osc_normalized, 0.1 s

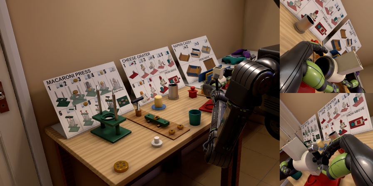R 548 -151 126, -40 89 -22, 88 44 18, 19, tips 18 28 124, 23 62 125, 7 62 125, -10 43 56, -22 42 50. L 495 -41 139, 45 -89 1, -88 -44 18, 89, tips 15 5 124, 24 -98 125, 6 -98 125, -10 -40 66, -22 -39 59. Base. Camera -495 843 611, 85 -38 -36, -43 -90 -8

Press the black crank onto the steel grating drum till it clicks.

[0.000, 0.000, 0.000, 0.000, 0.000, 0.000, 0.92, 0.000, 0.000, 0.000, 0.000, 0.000, 0.000, 0.000, 0.000, 0.000, 0.000, 0.000, 0.000, 0.000, 0.000, 0.000, 0.000, 0.000, 0.000, 0.000, 0.000, 0.000, -0.84, 0.000, 0.000, 0.000, 0.000, 0.000, 0.000, 0.000, 0.000, 0.000, 0.000, 0.000, 0.000, 0.000, 0.000, 0.000, 0.000, 0.000, 0.000]
